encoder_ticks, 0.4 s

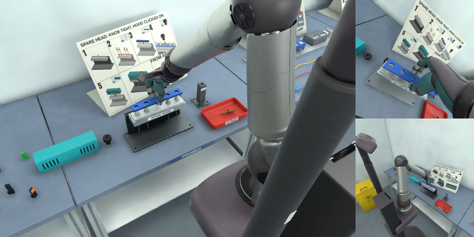R joints -35 16 -29 121 23 10 -13, 499 81 1026, -1 3 -100, 100 3 -1, 25, tips 14 27 124, 24 67 125, 6 68 125, -10 43 56, -22 42 51. Torso joints 727. Base. Camera -160 380 1657, 61 -35 -71, -49 -87 1
1645,2228,1721,3424,2312,2157,1905,25,14,27,124,24,67,125,6,68,125,-10,43,56,-22,42,51,727,0,0,2048

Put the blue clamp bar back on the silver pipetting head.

1713,2250,1795,3432,2345,2118,1869,10,16,41,121,23,61,123,6,61,123,-10,43,56,-21,42,51,727,0,0,2048
